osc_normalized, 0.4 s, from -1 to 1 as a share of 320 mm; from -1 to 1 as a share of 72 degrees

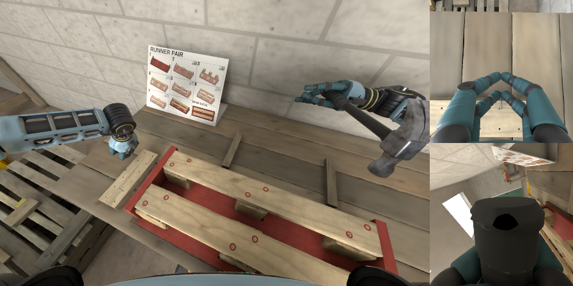R 542 -279 259, 22 98 3, -31 10 -95, 0, tips 19 23 127, 19 33 141, -19 8 139, -19 -11 139. L 492 350 27, 17 40 -90, 92 -39 0, 0, tips 19 6 131, 19 -8 131, -19 -8 131, -19 8 131. Base. Head 0 50. Camera 131 -1 516, 63 0 -77, 0 -100 0

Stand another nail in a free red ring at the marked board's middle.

[0.000, 0.000, 0.000, 0.000, 0.000, 0.000, 1.00, 0.000, 0.000, 0.000, 0.000, 0.000, 0.000, 0.000, -0.009, -0.003, 0.000, 0.000, 0.000, -0.014, -0.047, 0.104, -0.199, 0.089, -0.002, 1.00, 0.000, 0.000, 0.000, 0.000, 0.000, 0.000, 0.000, 0.000, 0.000, 0.000, 0.000, 0.000, 0.000, 0.000, 0.000, 0.000, 0.000]
